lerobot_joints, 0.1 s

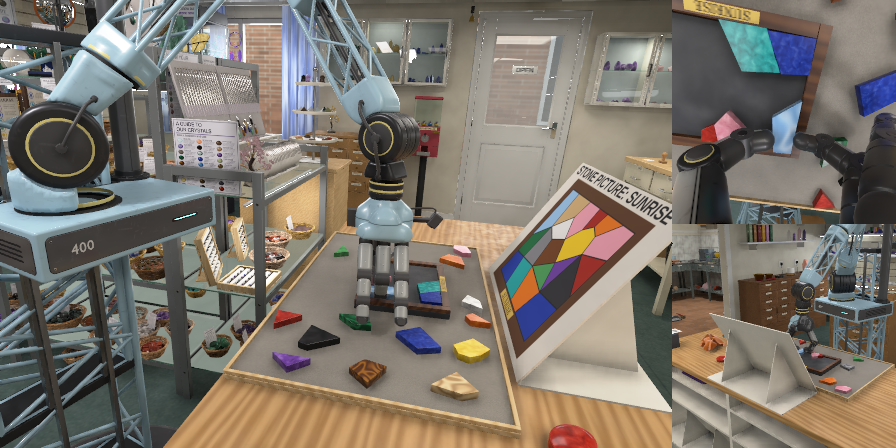R joints -60 37 -39 121 38 36 60, 551 252 39, 1 -2 -100, 41 -91 2, 22, tips 0 -24 158, 30 118 163, 0 21 160, -30 113 166. Torso joints 526. Camera 797 -408 383, -44 85 -30, 88 47 4
{"j1.pos": -59.9, "j2.pos": 36.6, "j3.pos": -39.3, "j4.pos": 120.6, "j5.pos": 37.8, "j6.pos": 35.5, "j7.pos": 60.2, "grip.pos": 14, "thumb_x.pos": 0.0, "thumb_y.pos": -23.7, "thumb_z.pos": 157.7, "index_x.pos": 30.3, "index_y.pos": 118.0, "index_z.pos": 162.9, "middle_x.pos": 0.0, "middle_y.pos": 21.1, "middle_z.pos": 159.9, "ring_x.pos": -30.3, "ring_y.pos": 112.8, "ring_z.pos": 166.1, "t1.pos": 526.2}

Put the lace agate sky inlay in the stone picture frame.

{"j1.pos": -59.5, "j2.pos": 36.8, "j3.pos": -38.9, "j4.pos": 120.7, "j5.pos": 38.2, "j6.pos": 35.1, "j7.pos": 59.8, "grip.pos": 12, "thumb_x.pos": 0.0, "thumb_y.pos": -22.4, "thumb_z.pos": 157.2, "index_x.pos": 30.3, "index_y.pos": 118.2, "index_z.pos": 162.9, "middle_x.pos": 0.0, "middle_y.pos": 19.9, "middle_z.pos": 158.8, "ring_x.pos": -30.3, "ring_y.pos": 113.4, "ring_z.pos": 165.8, "t1.pos": 526.2}
